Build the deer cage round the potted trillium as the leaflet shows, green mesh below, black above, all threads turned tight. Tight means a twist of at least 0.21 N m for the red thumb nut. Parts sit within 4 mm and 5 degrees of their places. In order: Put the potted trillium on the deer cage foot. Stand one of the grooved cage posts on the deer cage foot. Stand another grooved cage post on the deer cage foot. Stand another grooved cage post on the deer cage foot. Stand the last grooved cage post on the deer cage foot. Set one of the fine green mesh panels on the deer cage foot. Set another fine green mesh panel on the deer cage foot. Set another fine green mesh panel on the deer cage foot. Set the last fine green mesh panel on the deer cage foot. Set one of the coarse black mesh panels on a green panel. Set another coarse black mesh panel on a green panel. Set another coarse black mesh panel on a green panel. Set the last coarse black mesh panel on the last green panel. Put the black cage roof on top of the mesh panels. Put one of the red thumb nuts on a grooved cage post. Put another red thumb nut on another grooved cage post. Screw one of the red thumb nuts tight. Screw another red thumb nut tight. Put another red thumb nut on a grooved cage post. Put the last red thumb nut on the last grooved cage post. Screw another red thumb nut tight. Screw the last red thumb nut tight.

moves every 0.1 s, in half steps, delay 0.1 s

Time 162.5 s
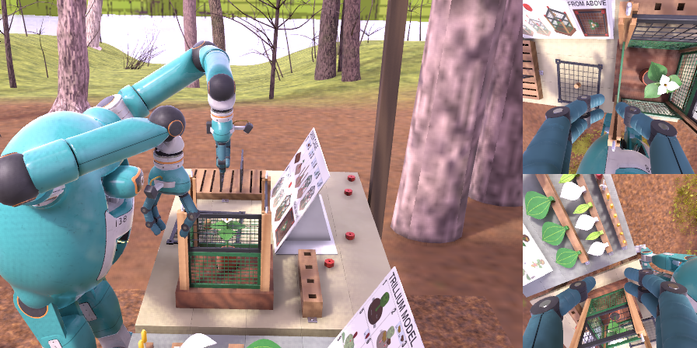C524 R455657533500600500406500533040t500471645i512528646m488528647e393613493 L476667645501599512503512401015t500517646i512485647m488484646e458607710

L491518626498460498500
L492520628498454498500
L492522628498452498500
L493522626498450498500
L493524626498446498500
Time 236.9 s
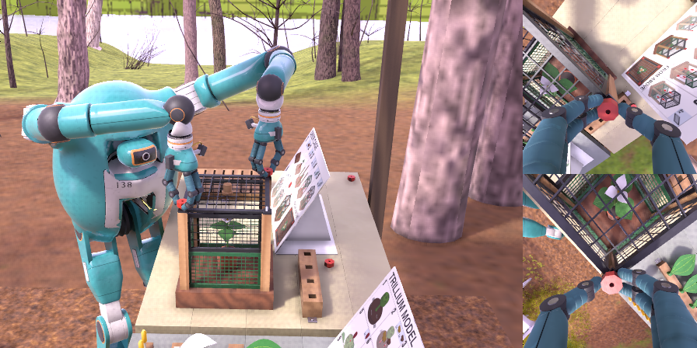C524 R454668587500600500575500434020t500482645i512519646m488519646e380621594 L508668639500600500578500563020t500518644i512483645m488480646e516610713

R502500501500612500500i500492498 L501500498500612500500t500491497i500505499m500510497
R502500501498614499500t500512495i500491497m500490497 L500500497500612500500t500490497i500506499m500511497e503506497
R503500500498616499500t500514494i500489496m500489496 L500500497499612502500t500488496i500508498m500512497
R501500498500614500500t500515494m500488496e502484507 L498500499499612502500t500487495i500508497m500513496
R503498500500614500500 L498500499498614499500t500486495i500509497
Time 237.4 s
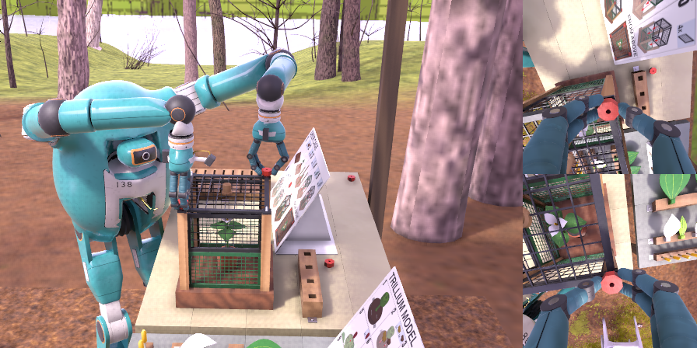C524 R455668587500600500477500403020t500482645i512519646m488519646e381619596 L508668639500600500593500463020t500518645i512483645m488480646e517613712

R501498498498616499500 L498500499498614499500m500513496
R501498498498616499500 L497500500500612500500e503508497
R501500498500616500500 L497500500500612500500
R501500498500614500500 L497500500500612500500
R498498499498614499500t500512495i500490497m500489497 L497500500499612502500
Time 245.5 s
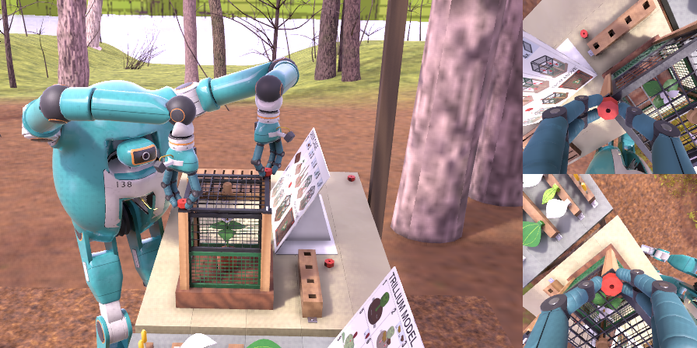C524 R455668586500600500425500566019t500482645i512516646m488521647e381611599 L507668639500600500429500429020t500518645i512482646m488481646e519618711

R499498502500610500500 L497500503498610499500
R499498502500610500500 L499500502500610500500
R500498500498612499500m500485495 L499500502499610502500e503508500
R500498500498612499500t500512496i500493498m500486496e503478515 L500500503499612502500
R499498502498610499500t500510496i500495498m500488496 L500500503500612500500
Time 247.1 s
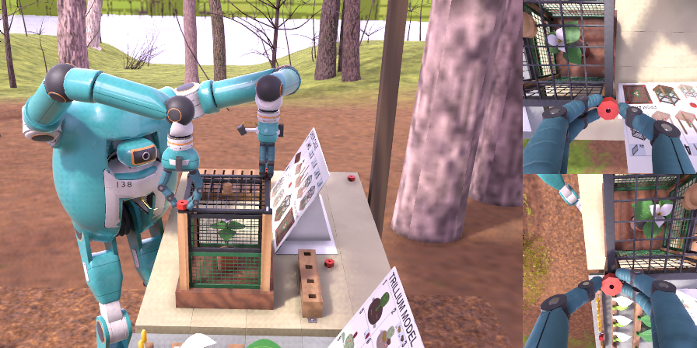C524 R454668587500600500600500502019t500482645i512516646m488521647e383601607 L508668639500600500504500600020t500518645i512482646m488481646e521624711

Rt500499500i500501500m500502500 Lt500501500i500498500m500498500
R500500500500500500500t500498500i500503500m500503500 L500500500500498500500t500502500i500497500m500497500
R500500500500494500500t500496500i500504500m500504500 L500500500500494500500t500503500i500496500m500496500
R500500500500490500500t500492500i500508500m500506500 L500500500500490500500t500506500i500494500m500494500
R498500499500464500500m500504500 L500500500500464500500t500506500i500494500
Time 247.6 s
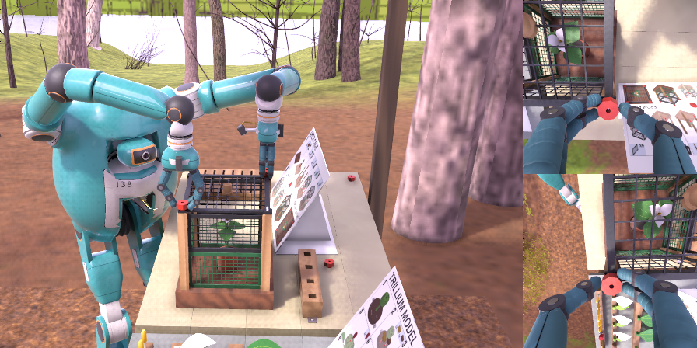C524 R454668587500600500600500503025t500479645i512519646m488524647e383601607 L508668639500600500503500600026t500521645i512479646m488478647e521624711

R498500499500420500500i500506500 L497500500502420501500m500497500
R501502498502392501500m500500499 L497500500502392501500t500503500e497490500
R501500498502384501500t500499500e498516487 L498500499501384498500
R501500498500382500500 L498500499501382498500
R503498500500382500500 L498498499500382500500
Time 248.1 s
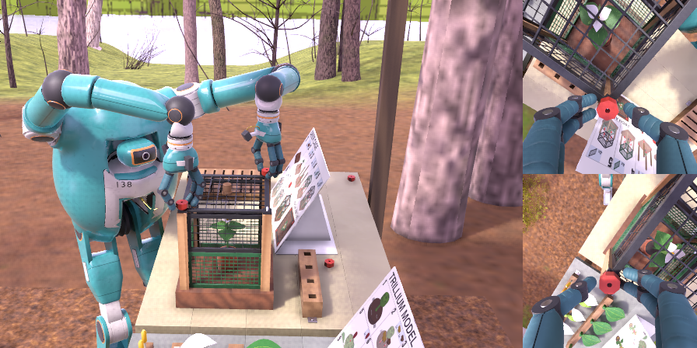C524 R454668586500600500571500570037t500472645i512526646m488527647e382604604 L507669639500600500434500575038t500528645i512474646m488473647e521623711

R501502498502382501500 L500500497500382500500e496486502
R503500500502382501500 L501500498500382500500
R503500500500382500500 L501500498500382500500
R502498501500382500500 L501498498502382501500
R502500501500382500500 L500498497502382501500e494486500
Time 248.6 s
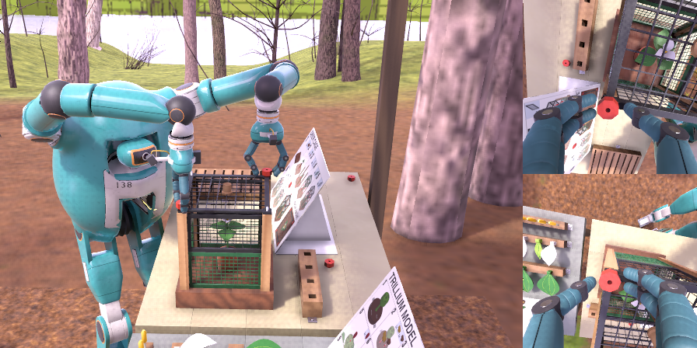C524 R455668586500600500467500594038t500472645i512527646m488527646e381610600 L507669639500600500404500473038t500528645i512474646m488473647e520620711

R502502501500382500500 L501500498500382500500
R502500501500382500500 L501500498501382498500
R500502503502384501500e502512494 L503502500503382500500
R500500503502384501500 L503500500500382500500
R500500503500382500500 L502500501500382500500e493482502
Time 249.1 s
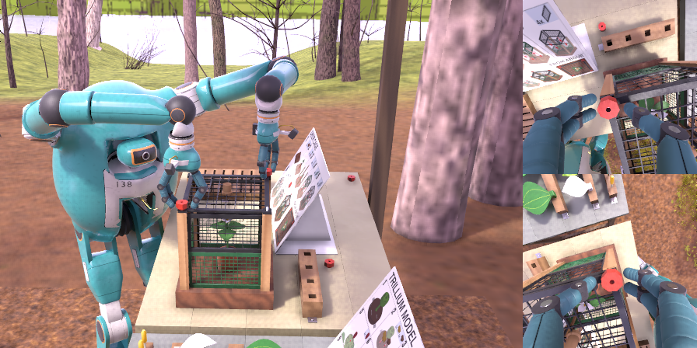C524 R455668587500600500401500511038t500472645i512527646m488527646e381614598 L508668638500600500483500402038t500528645i512474646m488473647e519617711

R500500503500382500500 L502498501500382500500
R499498502500382500500 L502498501500382500500
R499502502500382500500 L502502501502382501500
R499500502500380500500 L502500501502382501500
R497500500502382501500 L502500501501382498500
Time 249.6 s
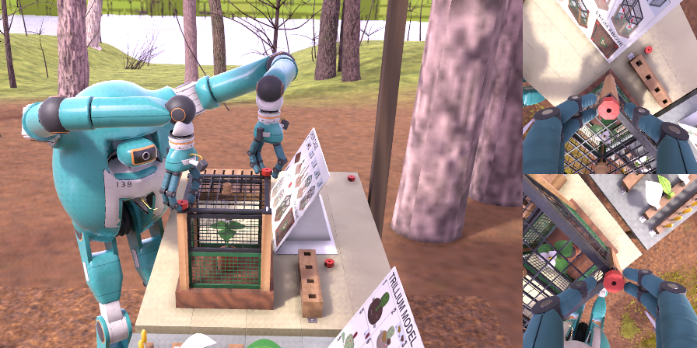C524 R455668587500600500447500415038t500472645i512527646m488527646e381618596 L508668639500600500581500442038t500528645i512474646m488473647e518614712

R497500500502384501500 L500500503501382498500e493484502
R497500500500382500500t500508500i500493500m500492500e500506497 L499498502500382500500t500492500i500507500m500508500
R498500499500382500500t500512500i500489500m500489500 L499498502500384500500t500489500i500511500m500512500
R500498500500406500500m500489500 L500500503502406501500t500489500
R500504500500446500500t500502499i500499500m500499500 L502502501502444501500t500496499i500503499m500503499
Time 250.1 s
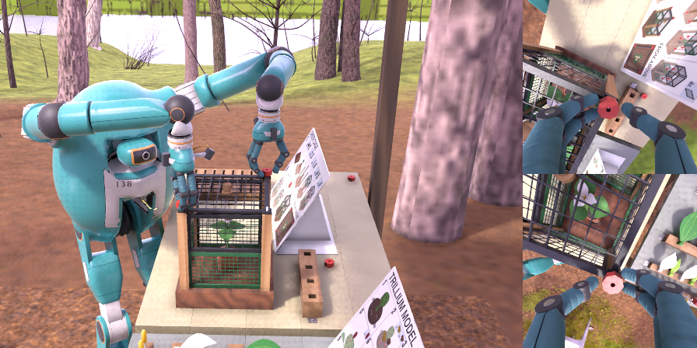C524 R454668587500600500553500415027t500478646i512522646m488522647e380621595 L508668639500600500588500548027t500523645i512478646m488479647e516610713

R500502500500478500500t500505497i500499499m500497498 L500502500500478500500t500492497i500504498m500507497
R500502500502498501500t500510494i500495497m500493496 L500502500500498500500t500486494i500508497m500512495
R502500501500530500500t500512495i500492497m500491497 L500500500500530500500t500488495i500507498m500510496
R502500501500574500500t500514495i500490497m500487496 L501500498500574500500t500490496m500510497
R502500501500602500500t500508498i500494499m500491498 L501500498498602499500
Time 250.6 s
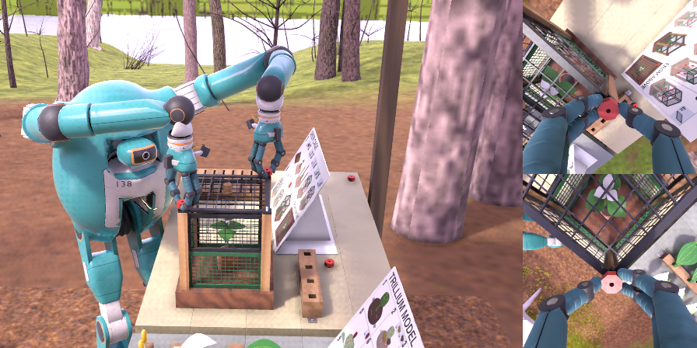C524 R454668587500600500566500425020t500482644i512518645m488520646e381622595 L508668639500600500579500561021t500519645i512482646m488481646e516610713

R502500501500608500500 L501500498498610499500e504508498
R502500501498610499500t500509497e500482506 L501500498500610500500t500489496i500507498m500511497
R503500500498612499500t500511496i500493498m500490497 L498500499500610500500m500510497
R503500500500610500500t500513495i500491497m500489497 L498500499500610500500t500488496i500508498m500512497
R503500500500610500500m500488496 L498500499500612500500t500486495i500509497m500513496
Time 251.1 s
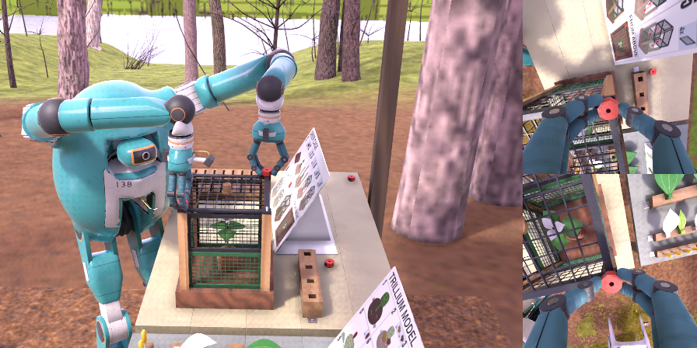C524 R455668587500600500471500404020t500482645i512518646m488520646e381618596 L508668639500600500594500466021t500519645i512482646m488481646e517613712

R501500498500610500500 L498500499500610500500i500510497
R501500498500610500500i500490497 L498500499499610502500t500485494i500509497e503506500
R500500497498610499500t500511496i500492497m500489497e499482507 L498500499499610502500
R501500498498610499500t500512495i500490497m500488496 L497500500498610499500
R498500499498610499500 L497500500498612499500
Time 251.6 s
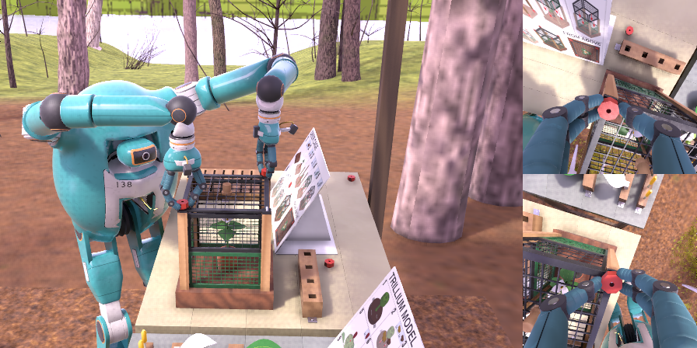C524 R455668587500600500403500478019t500482644i512518646m488520646e381615598 L508668638500600500516500401020t500519645i512483646m488481646e518615711

R498500499500610500500 L497500500500612500500
R498500499500610500500t500513495i500491497 L497500500499610502500
R500500497498612499500 L499500502499610502500e503506503
R498500499498612499500e499480510 L497500503498612499500
R497500500500610500500 L497500503498612499500
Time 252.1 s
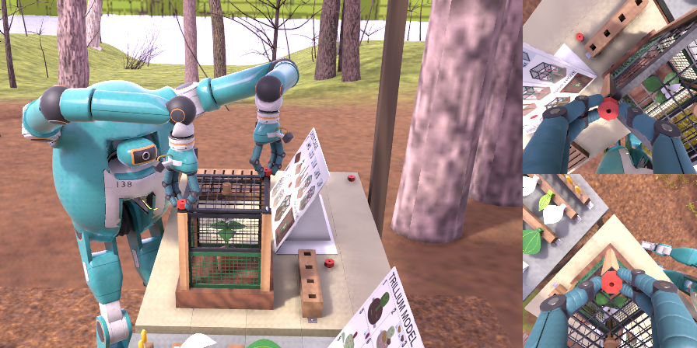C524 R455668586500600500425500566019t500482645i512518646m488519646e381612599 L507669638500600500430500429020t500519645i512483646m488481646e519619711

R499500502500610500500 L500500503499612502500
R498500499498610499500 L502500501499610502500
R498500499498610499500 L500500503500610500500
R497500500500610500500e503478515 L500500503500610500500e503506500
R499500502500610500500 L502500501500610500500t500487495i500508498m500512496
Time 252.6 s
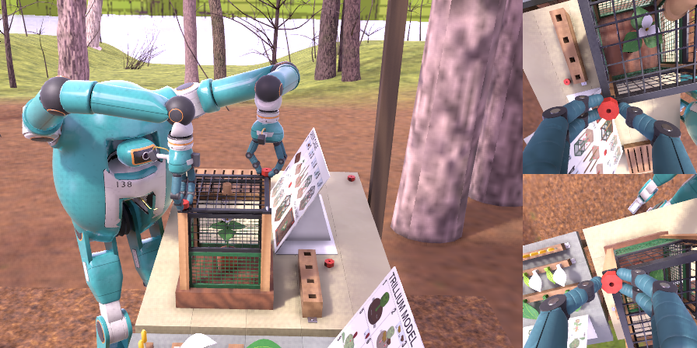C524 R454668586500600500530500595019t500482645i512518646m488519646e381607602 L507669639500600500407500537020t500519645i512483646m488481646e520622711

R499500502498610499500 L502500501500610500500t500485494i500509497m500513495
R499500502498610499500 L502500501499610502500
R499500502500610500500 L502500501499610502500e502506501
R500500503500586500500 L502500501500586500500
R499500502500542500500 L502500501500542500500
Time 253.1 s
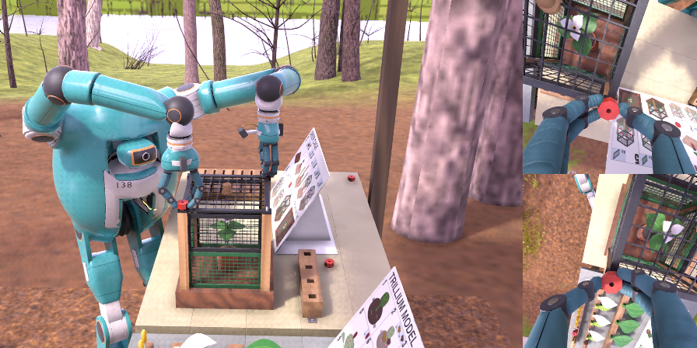C524 R454668587500600500598500521019t500482645i512518646m488519646e383601607 L507669639500600500485500599020t500519645i512483646m488481646e521624711

Rt500508497i500494498m500492498 Lt500488495i500507498m500511496
L500500500t500490496i500505498m500509497
hold
Li500505499
Rt500504499i500497499m500496499 Lt500495499i500503500m500505499
R500500500500502500500t500501500i500500501m500500501 L500500500500502500500t500500501i500501500m500501500
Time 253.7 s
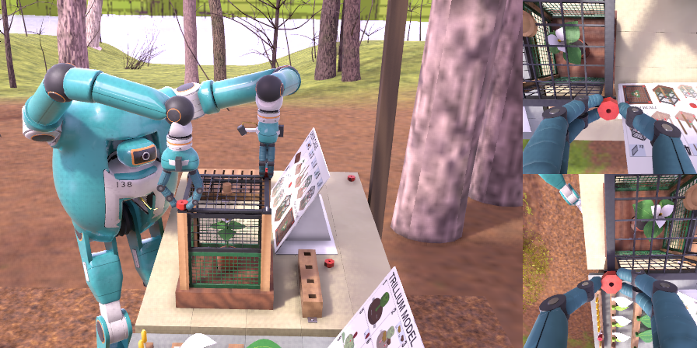C524 R454668587500600500600500503020t500482645i512518646m488520646e383601607 L508669640500600500504500600021t500519645i512482646m488481646e521624711

Rt500499500i500502500m500502500 Lt500502500i500499500m500499500
R500500500500500500500t500497500i500503500m500503500 Lt500502500i500497500m500497500
R500500500500494500500t500496499i500504499m500504499 L502502501500494500500t500503499i500496500m500496500
R500500500500490500500t500493500i500507500m500506500 L500502500500490500500t500506500i500493500m500493500
R500500500500466500500m500504500 L500500500500464500500i500494500m500495500
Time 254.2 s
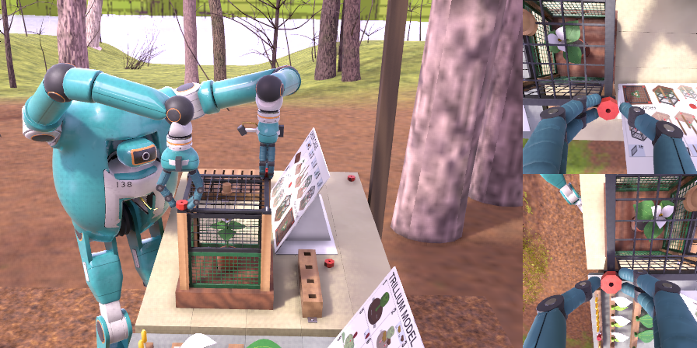C524 R454668587500600500600500505027t500478645i512521646m488523646e383600607 L508669640500600500502500600028t500523645i512479646m488477647e521625711

R501500498500426500500 L497498500501422498500
R500500497500400500500 L497498500501394498500t500502500i500497500e496486502
R501500496502392501500t500498500 L497500497502386501500
R501502498502392501500 L497500497500386500500
R503502500500392500500 L500502497500386500500
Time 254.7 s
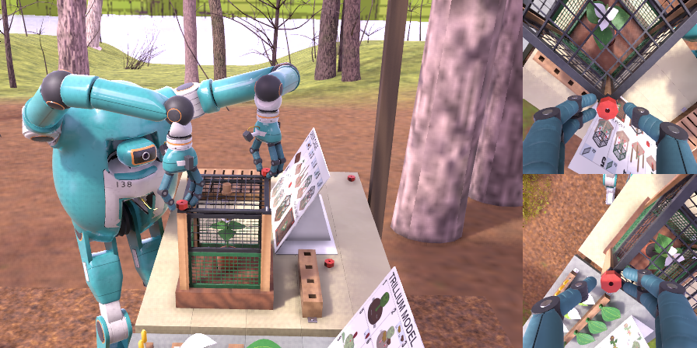C524 R454668586500600500567500574037t500472645i512526646m488526646e382604604 L507669639500600500427500569038t500528645i512473646m488473647e521622711

R503500500500392500500 L500500497500384500500e496486502
R503500500500392500500 L500498497502384501500
R503500500500392500500 L500500497500386500500
R503498500500392500500 L501500498500386500500
R503500500500394500500e503510497 L501500498502386501500e497486500
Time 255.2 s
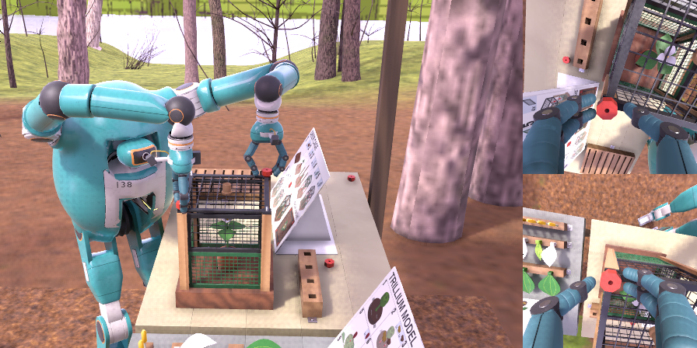C524 R455668586500600500470500595037t500472645i512526646m488526646e381609600 L507669639500600500406500467038t500528645i512473646m488473647e520620711

R503500503500392500500 L501500498502386501500
R503500503499392502500 L501500498501386498500
R500502503500392503500 L503502500501386498500
R500500503502392501500 L504498498500384500500e496488502
R500500503500392500500 L503500500502386501500
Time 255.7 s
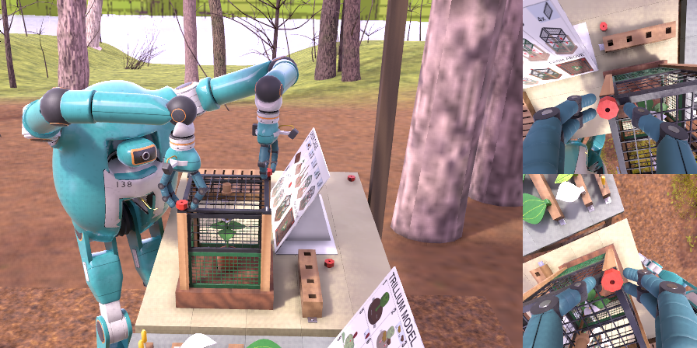C524 R455668587500600500403500524037t500472645i512526646m488526646e382613599 L508669638500600500486500401038t500528645i512473646m488473647e519617711

R500502503500392500500 L502500501500386500500
R499500502502394501500 L502500501501386498500e495486503
R499500502502392501500 L503500503502386501500
R499500502500392500500 L502500501500386500500
R499500502500392500500 L502500501501384498500
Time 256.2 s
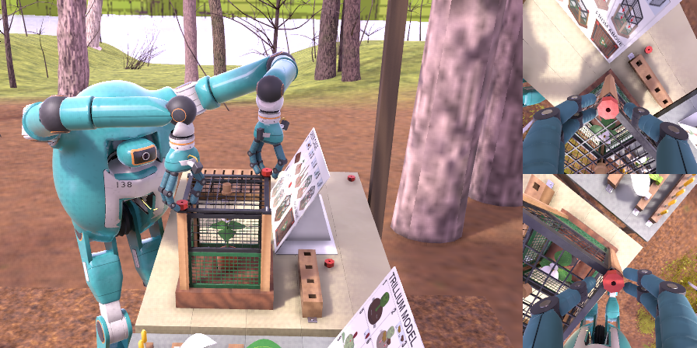C524 R455668587500600500430500429038t500472645i512526646m488526646e381617597 L508669639500600500581500441038t500528645i512473646m488473647e518614712

R499500502502392501500e500508497 L500500503502384501500e493486502
R497502500502392501500 L500500503500386500500
R497498500500392500500 L500498503500386500500
R497500500500392500500t500504500i500496500m500496500 L499500502502386501500t500495500i500504500m500505500
R497500500502390501500 L499500502502384501500
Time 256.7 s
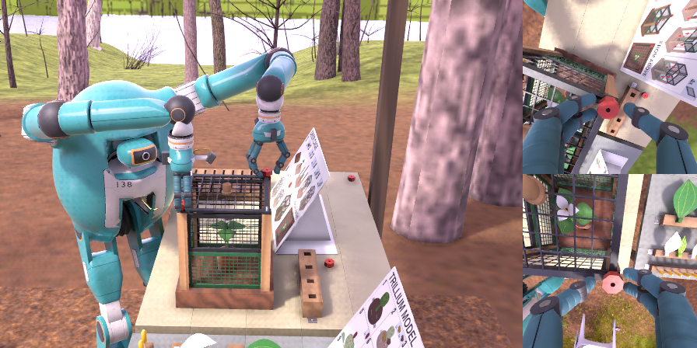C524 R454668587500600500514500401038t500472645i512526646m488526646e381620595 L508669639500600500594500535038t500528645i512473646m488473647e516611713

R498502499502412501500m500496500 L499500502500408500500i500504500m500505500e495488503
R500500500500450500500t500504500i500496500m500496500 L500500503500446500500t500496500i500504500m500505500
R500500500500480500500t500504500i500496500m500496500 L499500502500480500500t500496500i500504500m500505500
R500500500500498500500m500501500 L500500500500500500500t500496500i500504500m500505500
R502500501500530500500t500504500i500496500 L501500498500532500500t500496500i500504500m500501499
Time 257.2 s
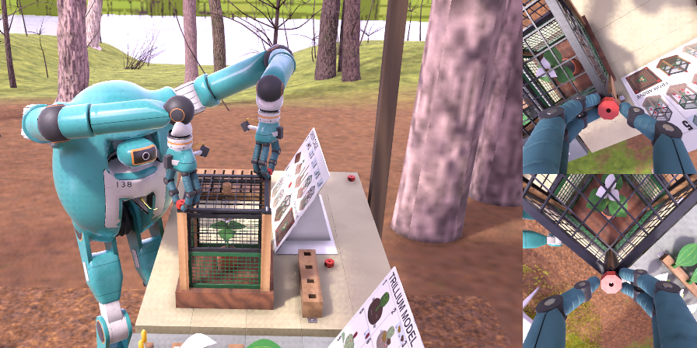C524 R454668587500600500571500430025t500478645i512520646m488521646e380622594 L508669640500600500551500586024t500521645i512479646m488480647e515609713

R502500501500570500500t500504500i500496500 L501500498500576500500t500501500i500504500
R502500501500596500500i500499500e500486506 L501500498500606500500t500499500i500500501m500502499e503508497
R502500501498604499500t500504499i500497499m500496499 L501500498498614499500t500489496i500508497m500511497
R501500498498604499500t500513494i500490496m500487496 L501500498498616499500t500478491i500516494m500518494
R501500498500604500500t500522489i500482493m500479493 L500500497500616500500t500471485i500522490m500523491
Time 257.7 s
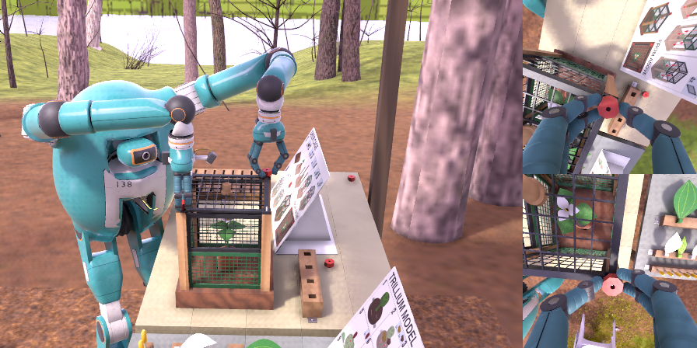C524 R455668587500600500504500400021t500482645i512517646m488523646e381620595 L508669639500600500598500522021t500519645i512481647m488482646e516611713

R503500500500604500500t500518492i500487495m500483495 L500500497500616500500t500473486i500521491e504510495
R502500501500604500500t500516493i500488496 L498500499500616500500t500473486i500521491m500522491
R500498500498604499500i500489496 L498498499498614499500
R501500498498604499500e501482508 L497500497497616500500t500474487e503508497
R503500500500604500500 L497500497499616502500
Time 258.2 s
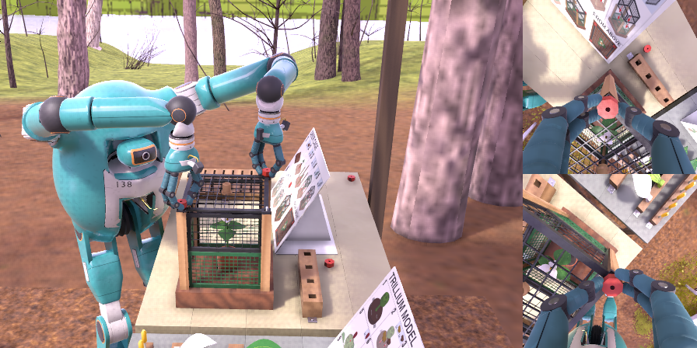C524 R455668587500600500419500442018t500484644i512515645m488522646e381617596 L508669638500600500564500423019t500518645i512482646m488482646e518615712

R503500500500604500500 L497500500500614500500
R501500498498604499500t500518492i500488495m500483494 L497500500498614499500
R500500500498604499500t500520490i500486494m500480493 L497498500498616499500e503506500
R500500500500604497500t500523489i500484493m500478492 L497498500499616502500
R502498501500604497500t500524488i500483493m500477491 L496498502499616502500
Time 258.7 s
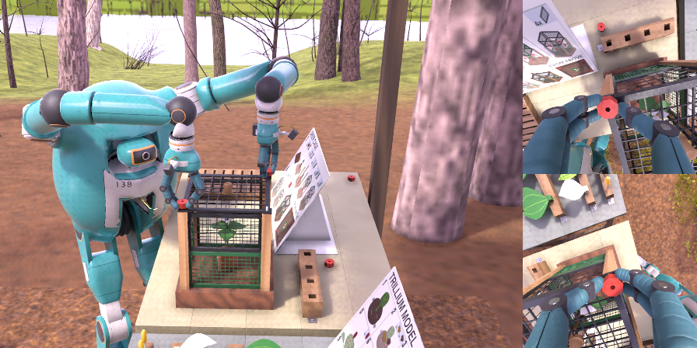C524 R455669586500600500407500537017t500484644i512515645m488522646e382614598 L507669638500600500460500408019t500518645i512481646m488482646e519617711

R500498503500604500500e501480511 L496498502497616500500
R502498504500604500500t500523488 L499498502497616500500e503508500
R502498504498580499500 L499498502500588500500
R503498503498536499500 L497498500500542500500
hold
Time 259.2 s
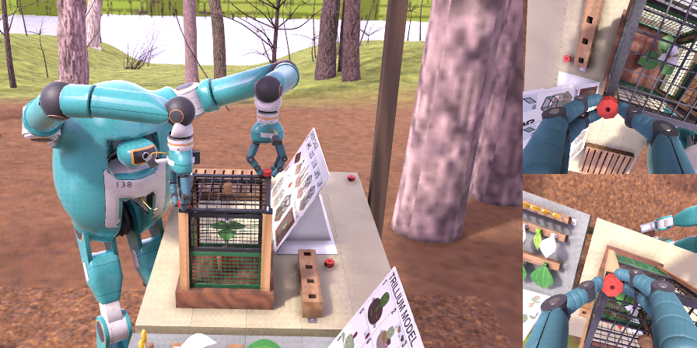C524 R454668586499600500466500594017t500484644i512514645m488522646e381610600 L507669639501600501402501479019t500517645i512481646m488482646e520620711

hold
R505500504500536497500 L497498500499534502500
R502500504500572497500 L499498502499570502500
R502498504500582500500 L499498502499582502500e500500500
R503498503500584500500 L499498502499584502500
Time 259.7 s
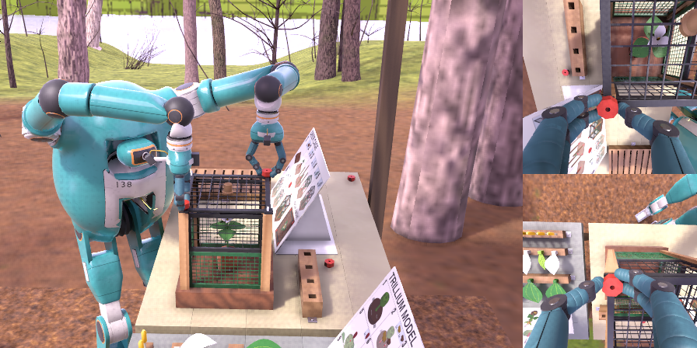C524 R454669586500600500501500600017t500484644i512514645m488522646e381609601 L507669639500600500401500514019t500517645i512481646m488482646e520621711

R503498503498584499500 L499498502499586502500
R502498501498578499500 L499498502500580500500
R503498500498548499500 L497498500500550500500i500523491
R504498498498518499500
L496500499i500525489m500519492
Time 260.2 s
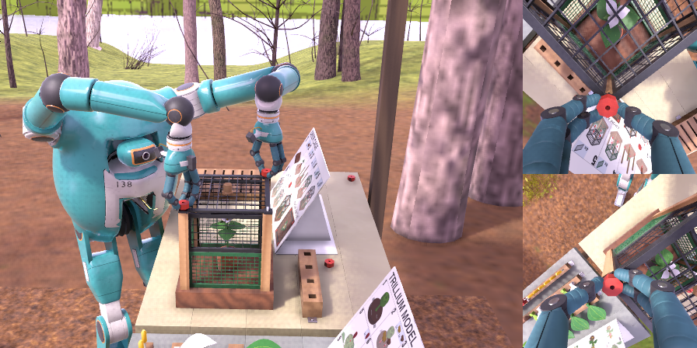C524 R454669587500600500558500581017t500484644i512514645m488522646e381606603 L508669640501600500427501568018t500517644i512480646m488484646e521623711

R504498498
R504498498498506499500 L496500499500508503500
R504498498498532499500 L496500499500540503500
R503498500500562500500 L496500499500574500500
R503498500498576499500 L496500499500590500500e500502497
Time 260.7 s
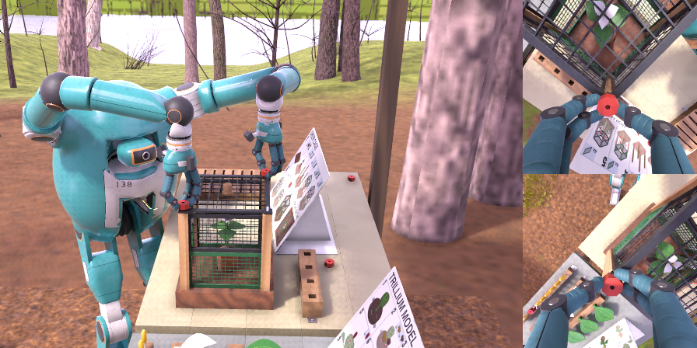C524 R454669587500600500571500570017t500484644i512514645m488522646e381605603 L508669640500600500442500582017t500516644i512479646m488486646e521623712

R503498497498574499500 L494500498499588502500t500476488i500528488m500516494
R503498497498548499500 L493500499500556503500
L493500499502524501500
Li500530487m500513495
Ri500486494
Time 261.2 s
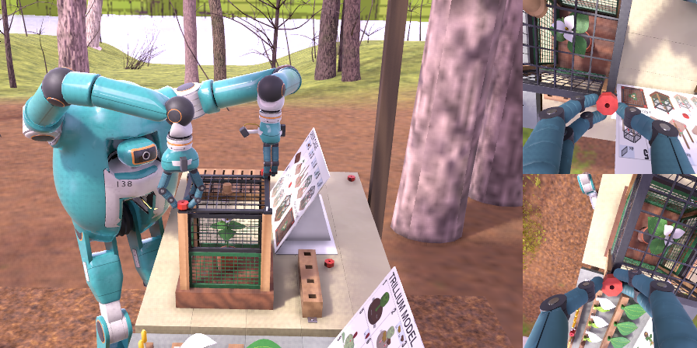C524 R454669587500600500594500534017t500483644i512513645m488522646e382603605 L509669640500600500488500599016t500516644i512477647m488489645e521624711

R502498494498506499500
R501498496498530499500
R501498496498552499500 Lm500511495
R501498496498540499500
hold
